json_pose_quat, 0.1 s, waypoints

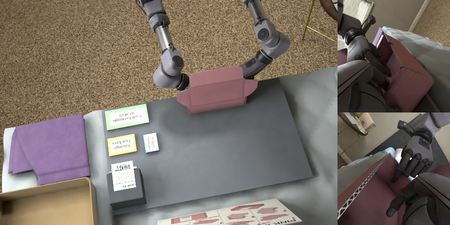R 472 -54 738, 32 26 -91, 5 95 29, 13, tips 12 25 124, 22 64 126, 5 43 74, -11 40 66, -27 38 60. L 470 82 748, 41 -17 -90, 12 98 -13, 0, tips 15 -43 124, 22 -64 125, 5 -45 63, -12 -43 55, -28 -40 51. Base. Camera 1310 -291 2216, -49 4 -87, 24 97 -9
{"right": {"position": [0.472, -0.054, 0.738], "rotation": [0.159, 0.049, 0.976, 0.142], "gripper": 0.013, "thumb": [0.012, 0.025, 0.124], "index": [0.022, 0.064, 0.126], "middle": [0.005, 0.043, 0.074], "ring": [-0.011, 0.040, 0.066], "little": [-0.027, 0.038, 0.060]}, "left": {"position": [0.470, 0.082, 0.748], "rotation": [0.215, 0.047, 0.972, -0.077], "gripper": 0.000, "thumb": [0.015, -0.043, 0.124], "index": [0.022, -0.064, 0.125], "middle": [0.005, -0.045, 0.063], "ring": [-0.012, -0.043, 0.055], "little": [-0.028, -0.040, 0.051]}, "base": [0.000, 0.000, 0.000]}

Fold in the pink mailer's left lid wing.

{"right": {"position": [0.465, -0.049, 0.723], "rotation": [0.149, 0.050, 0.976, 0.154], "gripper": 0.021, "thumb": [0.021, 0.018, 0.126], "index": [0.022, 0.063, 0.125], "ring": [-0.012, 0.040, 0.066], "little": [-0.027, 0.038, 0.059]}, "left": {"position": [0.467, 0.081, 0.756], "rotation": [0.213, 0.042, 0.973, -0.074], "thumb": [0.015, -0.044, 0.124], "index": [0.022, -0.064, 0.124], "middle": [0.005, -0.046, 0.062]}}
